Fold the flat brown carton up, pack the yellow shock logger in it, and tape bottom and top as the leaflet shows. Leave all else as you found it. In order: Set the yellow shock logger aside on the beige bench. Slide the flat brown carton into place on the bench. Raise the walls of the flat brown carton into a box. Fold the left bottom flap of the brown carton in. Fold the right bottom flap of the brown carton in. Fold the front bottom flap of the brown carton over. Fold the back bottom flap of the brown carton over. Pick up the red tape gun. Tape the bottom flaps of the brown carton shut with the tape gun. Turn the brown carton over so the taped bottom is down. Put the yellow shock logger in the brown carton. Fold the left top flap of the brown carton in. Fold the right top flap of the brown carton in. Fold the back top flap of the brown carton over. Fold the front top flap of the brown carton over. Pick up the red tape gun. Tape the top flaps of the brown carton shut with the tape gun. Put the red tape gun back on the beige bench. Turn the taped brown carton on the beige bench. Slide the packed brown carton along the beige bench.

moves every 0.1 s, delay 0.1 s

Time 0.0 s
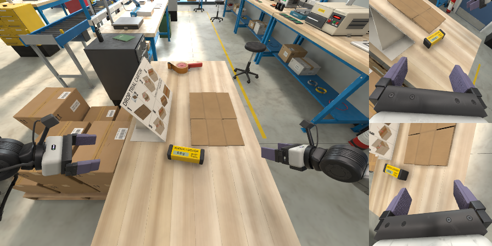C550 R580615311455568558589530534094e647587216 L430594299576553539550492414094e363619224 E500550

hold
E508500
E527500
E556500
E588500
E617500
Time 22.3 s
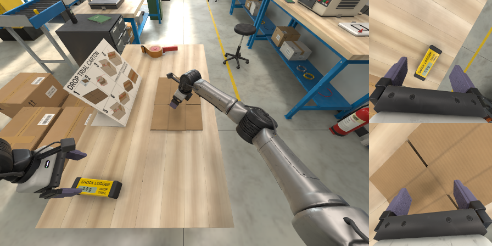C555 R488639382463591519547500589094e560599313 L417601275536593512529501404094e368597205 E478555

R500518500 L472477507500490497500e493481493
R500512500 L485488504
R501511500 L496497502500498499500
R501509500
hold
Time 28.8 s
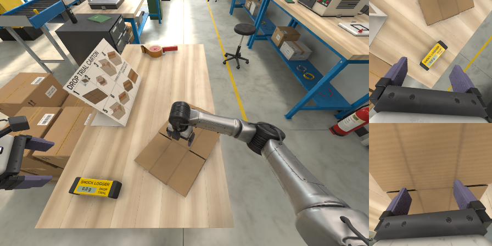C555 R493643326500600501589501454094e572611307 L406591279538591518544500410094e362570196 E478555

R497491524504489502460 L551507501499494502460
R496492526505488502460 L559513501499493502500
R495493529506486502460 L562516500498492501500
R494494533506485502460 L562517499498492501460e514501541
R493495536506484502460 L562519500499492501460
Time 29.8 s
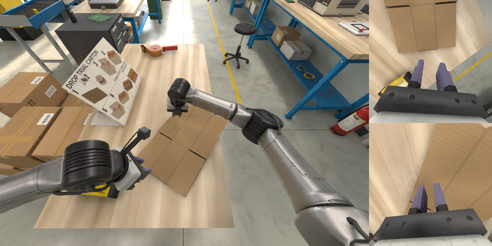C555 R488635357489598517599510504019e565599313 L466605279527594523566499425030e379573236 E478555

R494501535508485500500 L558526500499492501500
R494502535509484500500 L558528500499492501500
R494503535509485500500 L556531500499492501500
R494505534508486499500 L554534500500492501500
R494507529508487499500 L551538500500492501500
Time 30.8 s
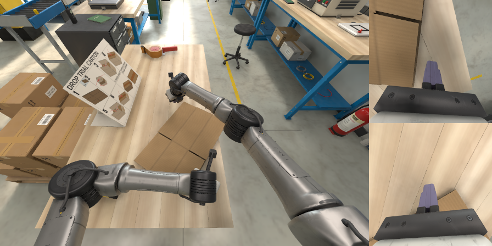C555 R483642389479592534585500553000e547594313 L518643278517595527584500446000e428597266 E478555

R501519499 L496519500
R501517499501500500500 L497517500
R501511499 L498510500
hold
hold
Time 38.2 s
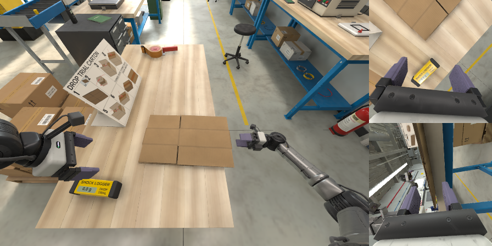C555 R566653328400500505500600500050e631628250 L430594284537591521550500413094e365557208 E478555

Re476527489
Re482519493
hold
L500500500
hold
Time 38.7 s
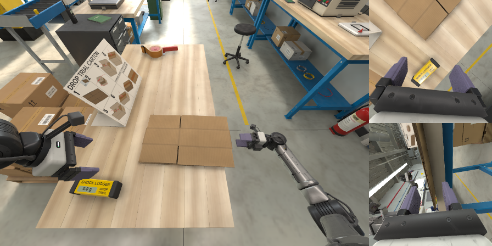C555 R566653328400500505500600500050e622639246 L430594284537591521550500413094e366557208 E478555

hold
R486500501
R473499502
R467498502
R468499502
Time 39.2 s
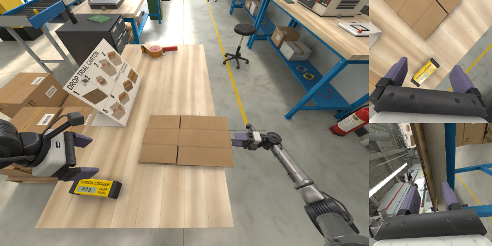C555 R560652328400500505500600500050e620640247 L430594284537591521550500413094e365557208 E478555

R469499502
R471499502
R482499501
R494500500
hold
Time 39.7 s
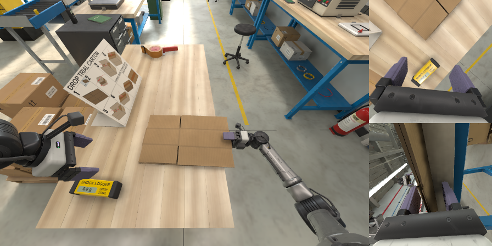C555 R545652329400500505500600500050e615643249 L430594284536591521550500413094e366557208 E478555

R501500500500500500460
R500500500500500500460
R499500500500500500460
R500500500
R500500500500500500460
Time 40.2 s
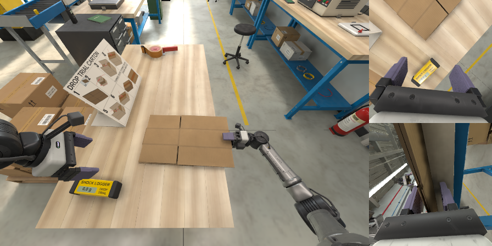C555 R545652329400500505500600500036e615643249 L430594284537591521550500413094e366557208 E478555

hold
hold
R500500500
hold
hold
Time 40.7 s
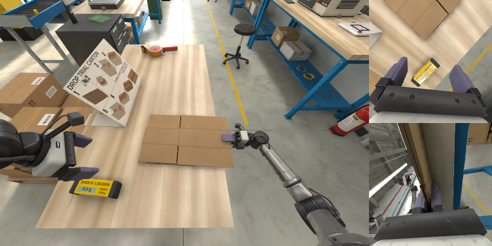C555 R545652329400500505500600500008e615643249 L430594284537591521550500413094e365557208 E478555

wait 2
R500493500
R500486500
R501481500e504497500
R500481501e503498500
R497480505500502500500e504496503
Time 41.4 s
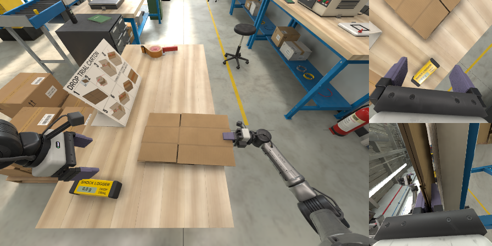C555 R545646329400501505501600500008e617642250 L430594284537591521550500413094e365557208 E478555

R493476510500505498500e506492507
R490468516499508495500e510487512
R488461521499510493500e514481518
R488458522499511493500e516475522
R489458521499512494500e516470524
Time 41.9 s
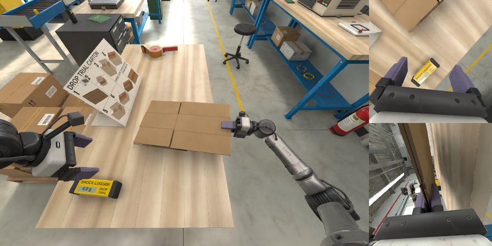C555 R541632336402509517509600498008e622635255 L430594284537591521550500413094e365557208 E478555

R490460519498512494500e516466525
R490462518498512494500e515462528
R490464518498512494500e512460528
R491465517498512495500e507464526
R492466516497512496500e500474523
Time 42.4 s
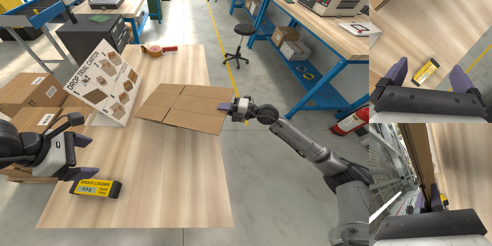C555 R535610347412525541523597490008e631615269 L430594284537591521550500413094e365557208 E478555

R492468514497512496500e492487521
R492470513497512496500
R493472513498512497500
R495474512498512498500
R495475511497513498500
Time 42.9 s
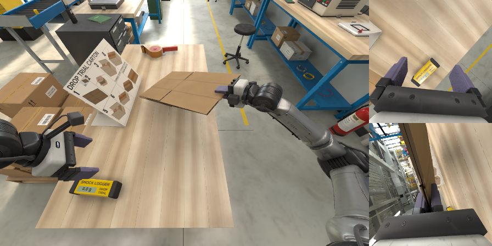C555 R531593355427535558528594478008e626608281 L430594284536591521550500413094e365557208 E478555

R496477510497513498500
R496478509498512498500
R497481508498512499500
R498483507499513499500
R499485506499513499500
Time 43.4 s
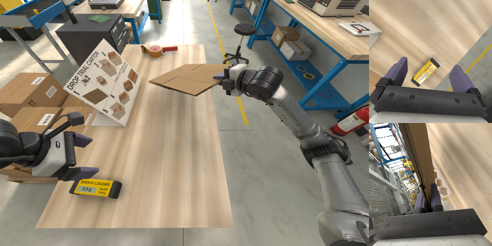C555 R530582360446543572525591466008e615607292 L430594284536591521550500413094e365557208 E478555

R499487505499512500500
R499489504499512501500
R500492503499512500500
R501495502500510500500
R501497501501507500500e495497504
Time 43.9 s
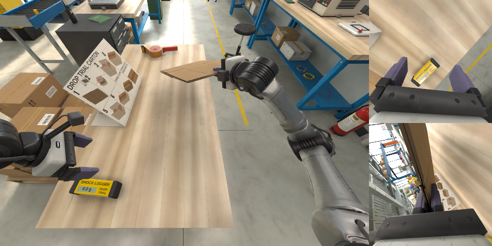C555 R530576362465546582518589458008e606606299 L430594284536591521550500413094e365557208 E478555

R500499500
hold
R500500500
hold
R501499500
R506500500501501500500 B501502502
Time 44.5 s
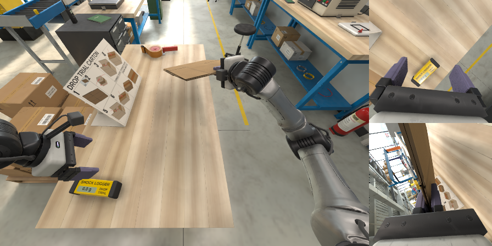C555 R530576362469546583516589457008e604605300 L430594284537591521550500413094e365557208 E478555

R513500499501502500500 B502504506
R519500498501503501500 B502506511
R525499498501503501500 B503508515
R531500497500504500500 B505510518
R534499496500504500500 B505511519
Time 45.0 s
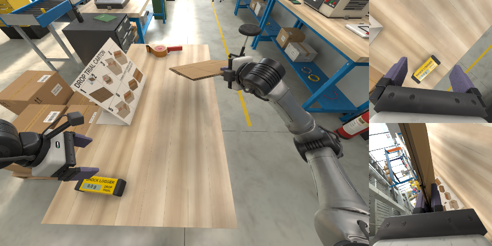C555 R538576362472545585514589457008e611604296 L430594284537591521550500413094e365557208 E478555

R535499495501504500500 B505512520
R535500494501504500500e532488478 B505511520
R532500494501504500500 B505510518
R527499495501503500500 B505509515
R521499496501503500500 B504507511
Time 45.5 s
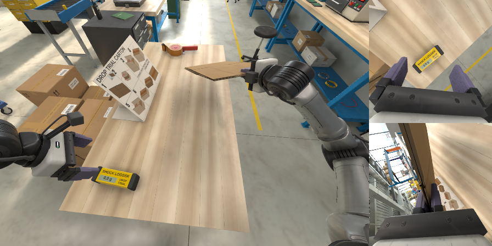C555 R556576359478545586511589456008e627599286 L430594284537591521550500413094e365557208 E478555

R513499498 B502504507
hold
hold
R501499500
hold
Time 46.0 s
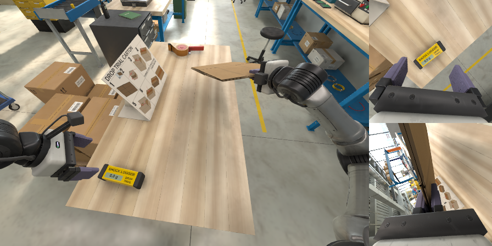C555 R562576357480545587510589456008e632597281 L430594284537591521550500413094e365557208 E478555

hold
hold
hold
E499499
E483493
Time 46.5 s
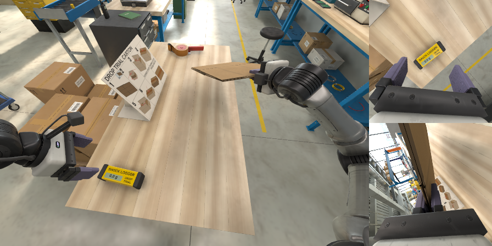C555 R562576357480545587510589456008e632597281 L430594284537591521550500413094e365557208 E478555

E454482
E420469
E390458
E373452
E371451
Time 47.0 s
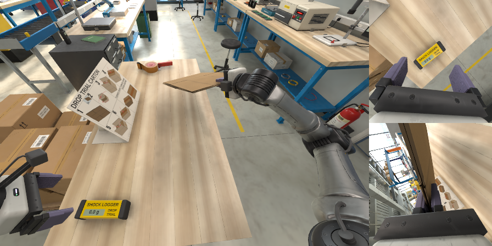C549 R525578369457545578522589460008e613599315 L418596261529591531572500430094e377559170 E462549

E385456
E414467
hold
hold
hold
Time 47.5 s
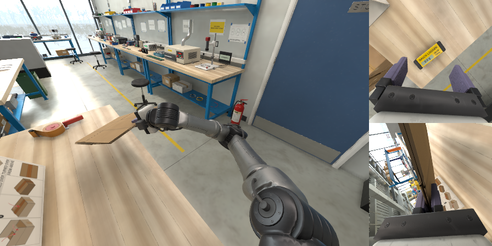C536 R445583359422545543539589478008e549604360 L412601211508591542598500479094e426564113 E430537

hold
hold
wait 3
R501500501
R503500502 B500501502
R504499503 B501502503
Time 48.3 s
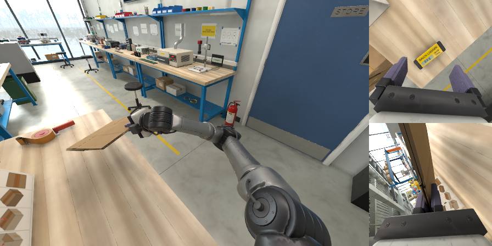C536 R442584358421545541540589479008e545604361 L412601209507591542598500482094e429564111 E428536

R505499504500501501500 B501502504
R506499505 B501502504
R509500506501501500500 B502503505
R510500507501502500500 B502504506
R510499507 B502504507
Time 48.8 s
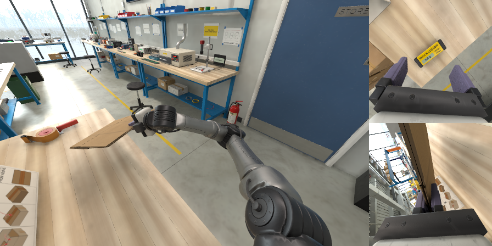C536 R446584360421545542540589479008e550602362 L412601209507591542598500482094e429564111 E428536

R511500507500502501500 B503504508
R513499510 B503505508
R514499510501502501500e520490499 B503505509
R516500509501502500500e519493498 B504505510
R516499510500502500500 B504506511
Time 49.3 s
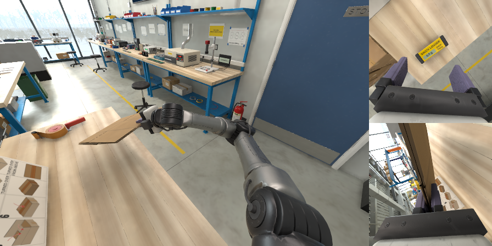C536 R452584365423545545539589477008e560597362 L412601209507591542598500482094e429564111 E428536

R516499511500502501500 B503507511
R517500510500503501500 B504506511
R519501511501503501500 B505506511
R519498513501503501500 B504507512
R520499511 B504507512
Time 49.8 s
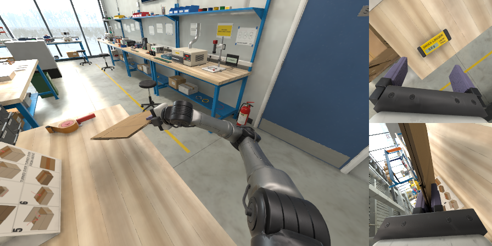C536 R462584370425545548538589476008e566605359 L412601209507591542598500482094e429564111 E428536

R521500510500502500500 B505506513
R520500511501503501500 B505506513
R520499512501503501500e509513491 B505507512
R520500510500503501500e509513491 B505507512
R520500509 B505507512
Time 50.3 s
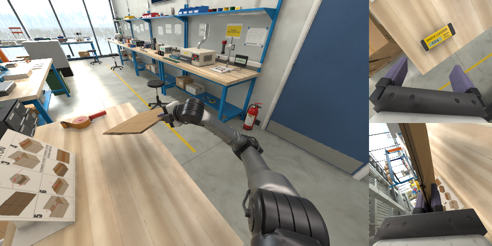C536 R473584376427545551537589474008e570615354 L412601209507591542598500482094e429564110 E428536

R520500509501502500500 B504506512
R520499509501503500500 B504506512
R519499509500503501500 B505506511
R518500508500502501500 B505505510
R517500508501502501500 B504505510
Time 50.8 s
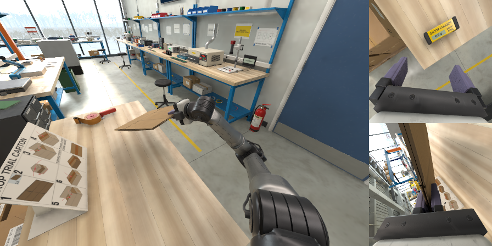C536 R484584381430545555536589472008e573621349 L413602209507591542598500482094e429564111 E428536

R517500507501502501500 B504505510
R516500505500502500500 B504505509
R514499505500502500500 B503504509
R513498505501502501500 B503504508
R512499505 B503503507
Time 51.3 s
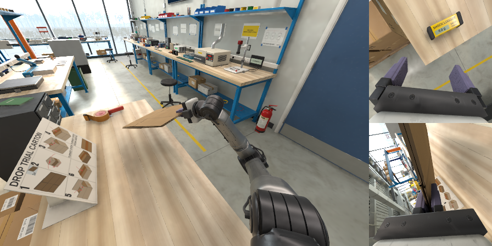C536 R493584384432546557535589471008e575626346 L412601209507591542598500482094e429564111 E428536

R510500504 B503503506
R508500504500501501500 B502503505
R507500503 B502502504
R506499502501501500500 B502501503
R504498502 B501501502
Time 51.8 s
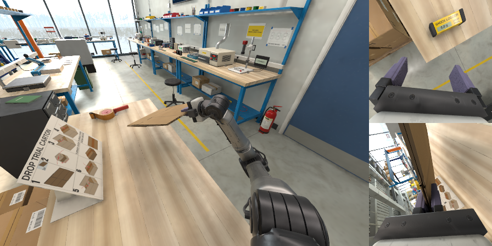C536 R498584386432545558534589470008e576628344 L412601209507591542598500482094e429564111 E428536

R503499501
B500500501
R504500501500501501500 B501501503
R509499504 B503503505
R515499505501502501500e507503495 B504504508
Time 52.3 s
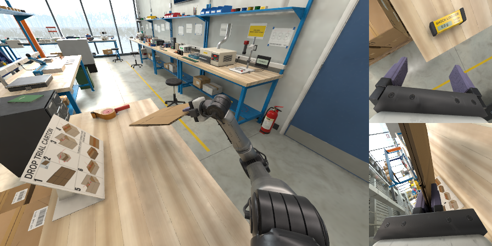C536 R500584387433545559534589470008e576629343 L413602209507591542598500482094e429564111 E428536

R520500505501502501500e508504493 B505506511
R526500507501503500500e506507491 B506507514
R530500508500504500500 B508508517
R533499509500504501500 B509508519
R536499509501504501500 B510509520
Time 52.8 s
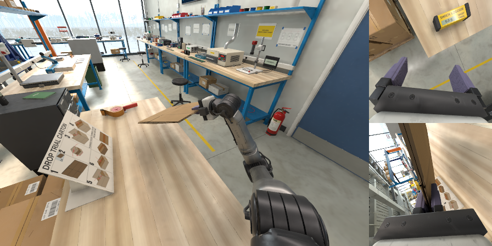C536 R512584390436546562533589468008e580631339 L413601209507591542598500482094e429564111 E428536

R540500508501505501500 B510510521
R542500507501505500500 B511510522
R542500506501505500500 B511510522
R541499507501505501500 B511510522
R541500505500504501500e510503491 B511509522
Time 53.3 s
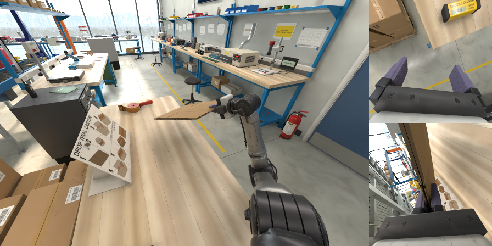C536 R534584394442545567530589466008e584636333 L412601209507591542598500482094e429564111 E428536

R540500504500504500500 B511509521
R537499503501504500500 B511508520
R533499502501504501500 B510507518
R529499502501503501500 B508506516
R525499500501503500500 B507505513
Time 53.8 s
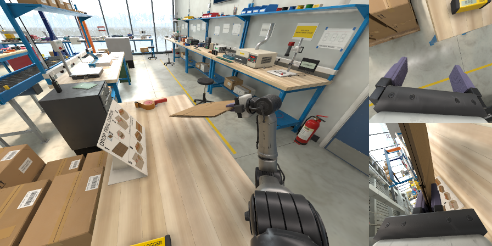C536 R555584396446545571527589464008e588637329 L412601209507591542598501482094e429564111 E428536

R520500500 B505504510
R513499501501502501500 B504502507
R507500500
R504499501 B501501501
R506499500500500500500 B501502503
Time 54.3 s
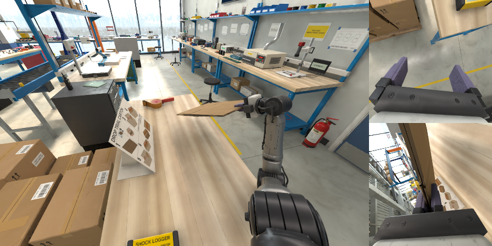C536 R564584396449545573525589463008e590637328 L412601209507591542598500482094e429564111 E428536

R511500499500501500500 B503502506
R516500500501502500500 B505503509
R522499501501503501500 B507504511
R528499499500503501500 B508505514
R532500497501503500500 B509506517
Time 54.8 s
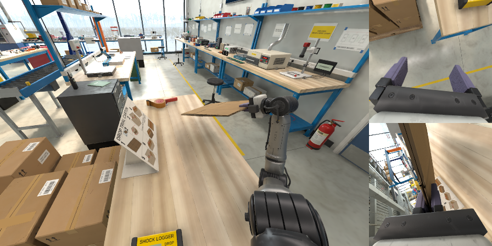C536 R571583396451545575525589462008e592637327 L412601209507591542598500482094e429564111 E428536

R536500496501504500500 B511507519
R539500496501504501500 B512507521
R540499496501504501500 B513507522
R542499495501505500500 B513507522
R544500493500505500500 B513507522
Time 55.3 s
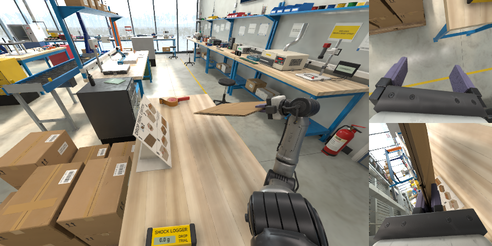C536 R591584394456545578522589461008e597635323 L412601209507591542598501482094e429564111 E428536

R543500491500505500500 B513507522
R541499491501505500500 B513506522
R539500491501504500500 B513505521
R536500492501504501500e509495494 B512505519
R532499491501504501500e508495495 B510505517
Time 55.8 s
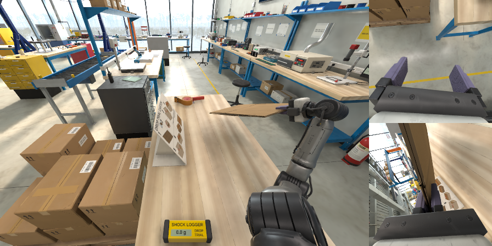C536 R612584390462545581519589459008e603632319 L412601209507591542598500482094e429564110 E428536

R528499491501503500500e508495495 B509504515
R524499493501503500500e507495495 B508503513
R518499496e505497496 B506502510
R512500497e504498497 B504501507
R507500498500501500500e502499499
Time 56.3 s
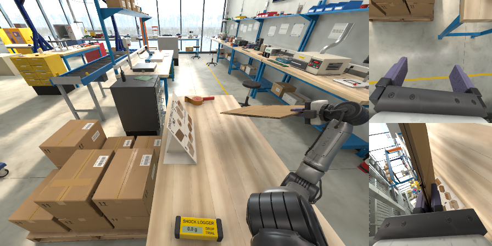C536 R628584385467545583516589458008e608630316 L412601209507591542598500482094e429564111 E428536

hold
hold
R500499500
hold
hold
R491501510501501500500e503501494
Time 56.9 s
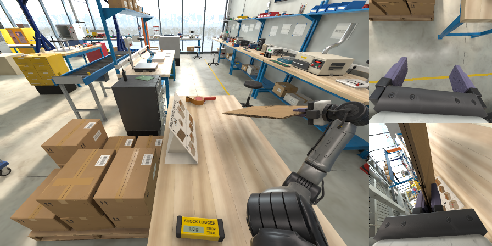C536 R630584384468546583516589457008e609629315 L412601209507591542598500482094e429564111 E428536

R481503521501502500500e507501488
R472505528501503501500e503502494
R468506533501503501500e493503506
R465505535501503500500e486504515
R465505536502503500500
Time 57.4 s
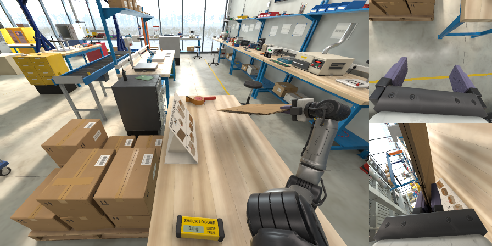C536 R619586396472545585514589457008e609630314 L412601209507591542598500482094e429564111 E428536

R466505536502504501500
R466505536501504501500
R466506536501503501500
R466506536502503501500
R466505536502503500500
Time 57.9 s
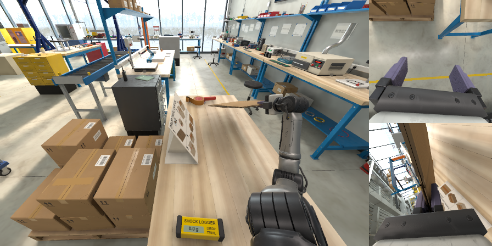C536 R601589415478544587511590457008e601631323 L412601209507591542598500482094e429564111 E428536

R467506536501503500500
R467506537501503501500
R467506537501504501500
R467506537502504500500
R467506537502503500500
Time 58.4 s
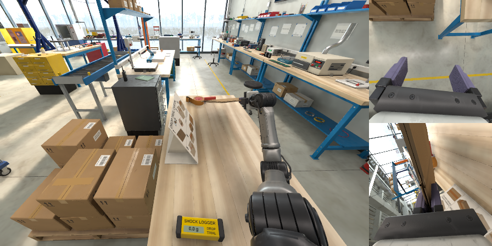C536 R583593435484543589508590458008e593628334 L412601209507591542598500482094e429564111 E428536

R468506537501503501500
R468507537501503501500
R469507538502504500500
R469507538502504500500e483479521
R469507538502503501500
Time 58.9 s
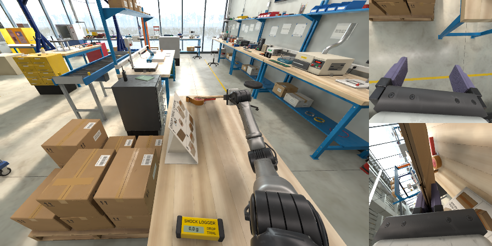C536 R566597456490541591505591459008e583621345 L412601209507591542598500482094e429564111 E428536

R471508539501503501500
R473509539501504500500
R475510538502504500500
R482509532
R489507524501502500500
